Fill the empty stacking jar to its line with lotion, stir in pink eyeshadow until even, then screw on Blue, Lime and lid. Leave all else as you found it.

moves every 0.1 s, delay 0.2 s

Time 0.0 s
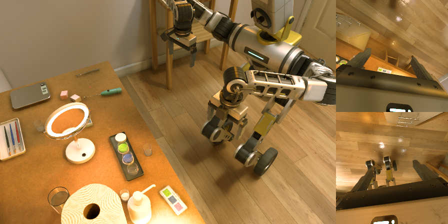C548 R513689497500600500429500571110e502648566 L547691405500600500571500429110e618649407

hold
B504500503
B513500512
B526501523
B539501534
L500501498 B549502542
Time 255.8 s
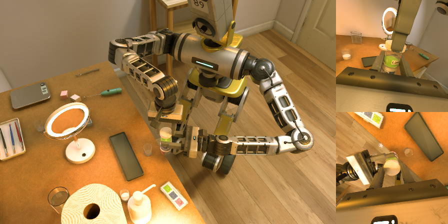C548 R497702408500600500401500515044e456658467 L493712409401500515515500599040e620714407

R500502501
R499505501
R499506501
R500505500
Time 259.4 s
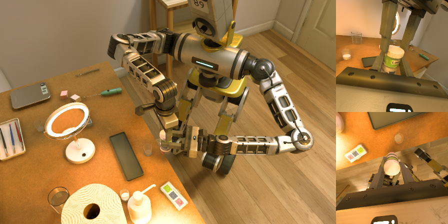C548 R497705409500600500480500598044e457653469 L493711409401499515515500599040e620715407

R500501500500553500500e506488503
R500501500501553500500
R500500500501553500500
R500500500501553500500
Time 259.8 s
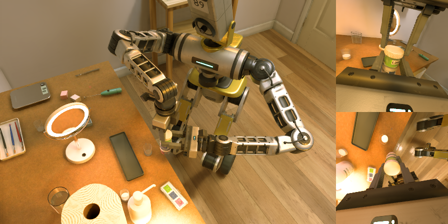C548 R497706409500600499557500582044e458648470 L493711409401500515515499599040e620714407

R500500500501553500500
R500500500500553500500e508489503 L500499501
R500500500500553500500
R500500500500553500500
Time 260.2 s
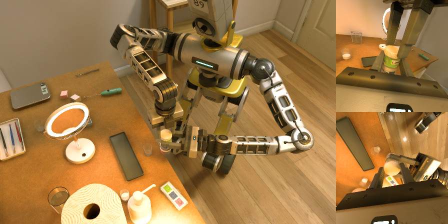C548 R497706409500600500599500517044e461644471 L493711409401500515515499599040e620714407

R499501499500552500500e511488504
R499501499500552500500 L501499501
R499500499500553500500
R499500500500553501500
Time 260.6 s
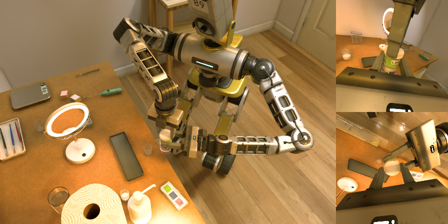C548 R497706409501600500575499433044e466639473 L493711409401500515515500599040e619714407

R499501500501553501500
R499501500501553501500e509494501
R498501500501549501500e504498500
R498501500501530501500
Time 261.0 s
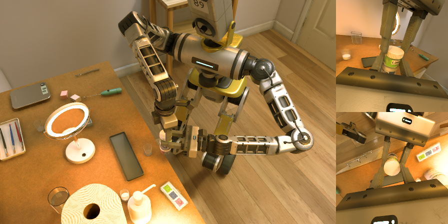C548 R497706409501600499514499401044e470635474 L493711409401499515515499599040e620714407

R498501500501511501500
hold
hold
R499501500501499501512
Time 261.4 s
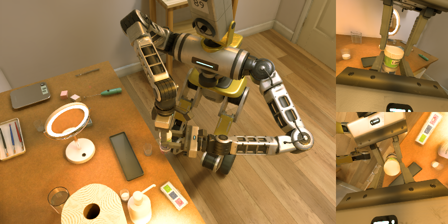C548 R497706409501600499476499403044e471635475 L493711409401500515515499599040e620714407

hold
hold
R500500501
R500499501500496500500
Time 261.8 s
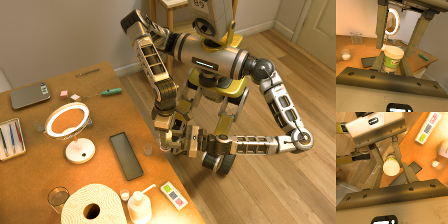C548 R497706409500600499476499403056e471635474 L493711409401500515515500599040e620714407

R500499500500477500500 L500499499
R500500500500457500500
R500501500500447500500
R500500500500445500500 L500499500
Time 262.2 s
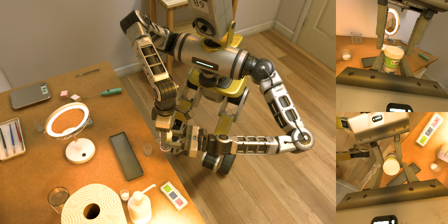C548 R497706409500600500500500400056e468637474 L494711409401500515515500599040e620714407

R500500500500446500500
R500500500500446500500 L500498500
R500500500500446500500
R500500500500446500500
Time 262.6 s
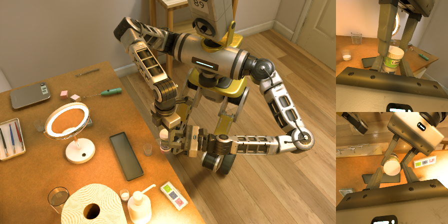C548 R496706409500600500574500432056e462642472 L493710409401500515515500599040e620713407

R500500500500445500500e494509497
R500500500500445500500
R500500500500446500500
R500500500500446500500
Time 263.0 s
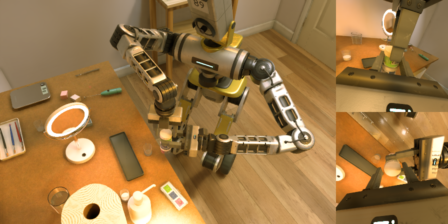C548 R496706409500600500600500509056e459647470 L494710409401500515515500599040e620713407

R500500500500446500500
R500500500500446500500
R500500500500445500500e497507498
R500500500500445500500
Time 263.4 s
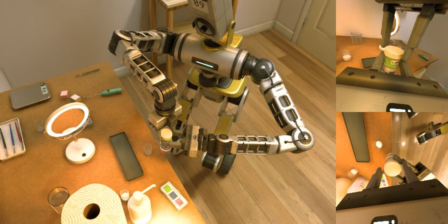C548 R496706409500600500553500585056e457652469 L494710409401500515515500599040e620713407

R500500500500446500500 L500499500
R500501500500446500500
R500500500500445500500
R501500500500445500500e499506498
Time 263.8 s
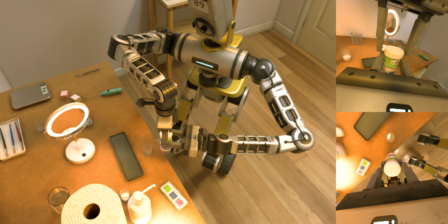C548 R496706409500600500484500599056e455656468 L493710409401500515515500599040e620713407

R500500500500446500500
R500500500500446500500
R500500500500446500500
R500500500500446500500
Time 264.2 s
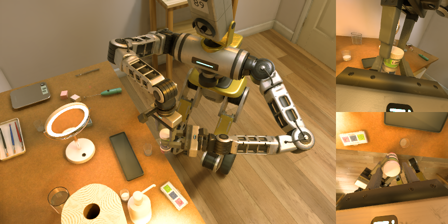C548 R496706409500600500416500555056e455659467 L494710409401500515515500599040e620713407

R500500500500445500500
R500500500500449501500e500503499
R501500500500469500500
R501500500500489500500
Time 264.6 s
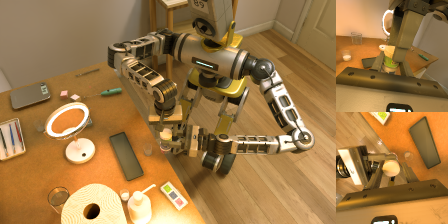C548 R496706409500600500403500476056e454662466 L493710409401500515515500599040e620713407

hold
R500500500500500500460
R500500500500500500460
R499500500500500500460 L500500501
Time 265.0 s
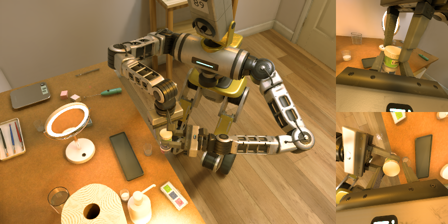C548 R497706409500600500409500458055e454662466 L493710409401500515515500599040e620713407

R499500500500501500490
R500500500500504500490
R500500500500523500490
R500500500500543500500
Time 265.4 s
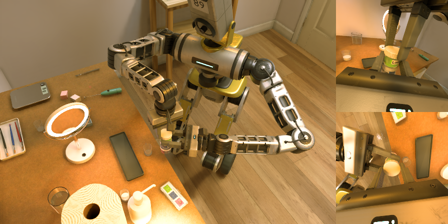C548 R497706409500600500409500459044e454662466 L493710409401500515515500599040e620713407

R499500500500552501500
R499500499500554501500
R499500499500555501500e503490502
R499500500500555501500
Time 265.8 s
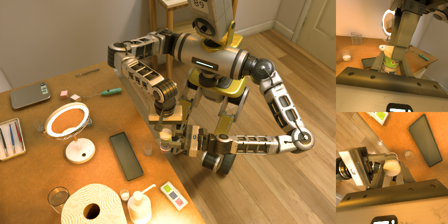C548 R497706409500600500405500531044e454660466 L493710409401499515515500599040e620713407

R499500500500554501500
R499500500500554501500 L501500500
R499500500501555501500
R499500500501555501500e505489502 L501499500
